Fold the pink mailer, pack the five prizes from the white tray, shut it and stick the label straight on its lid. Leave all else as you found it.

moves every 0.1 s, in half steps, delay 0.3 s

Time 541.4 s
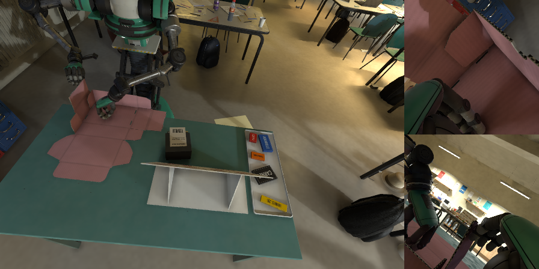C552 R358671449528567431525425438073t515503624i521590625m504590625r487591622l473589609e279621543 L395692421498598483600501493000t511456619i523456623m503449626r488449622l472447609e478641483

R477504528497502498500t501525498i500487500m500492500 L511494498500496500500
R483502527t501522497i500487499m500491499r500495500l500496500 L517478497500494500500m500501500
R488500526499500502500t499492500i500501500m500497500l500497500 L520466497499494502500i500496502
R503496517504494505500t499486501i500503500m500498500r500496500l500495500 L526458492499492504500m500500499r500499500e530482502
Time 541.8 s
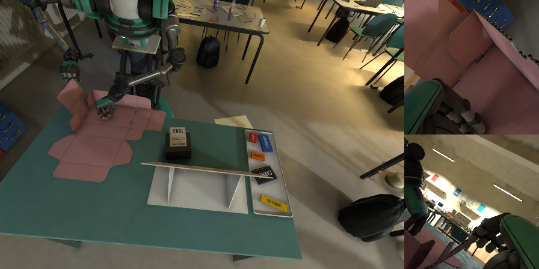C552 R348672455528563428522422441056t515514624i521584625m504587625r487587622l472589609e277614550 L396692421499599483600500493000t511456619i523454624m503449626r488449622l472447609e478640483

R519488504510486507500t499487502r500497500l500497500 L534460490501488508500t498505502i498499500m499497500r500497500l500497500
R532482494515480511500t500499500i500497500m500496500r500495500l500496500 L541464485502486511500t498511502i499493500m499494499r500493500l500494500
R538480488516478512500t500501500 L543466485502486514500t499512502i499490501m499493500r500492500l500493500
R542478486518476513500t500504500i500495500m500496500r500495500l500496500 L545464483501486516500t501509501i499492500m501492500r500492500l501493500
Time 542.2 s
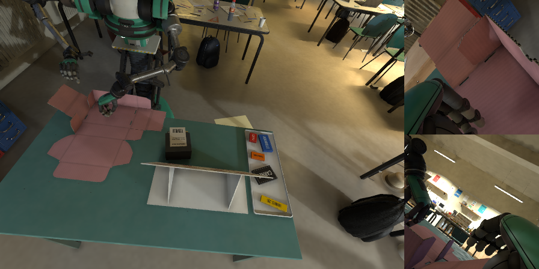C552 R347672460528564429525423441050t515515624i521580625m504581625r487582622l473584609e277611553 L400685419497598482600503499000t511457620i524447627m503448626r488449622l472447609e483638484

R542478486518476513500t500504500i500498500m500499500 L546464484502486514500t502505501m501494500r500494500l500494500
R535480489516478512500t501512499i500495500m500498500r500495500l500495500 L539470487502486511500t503504501i499496499m501494500r500494500l500493500
R529484491511484508500t500503500m500496500 L530476490501490508500i499497499
R522488494508488506500t500505500i500496500m500498500 L520482493501492508500t502501501
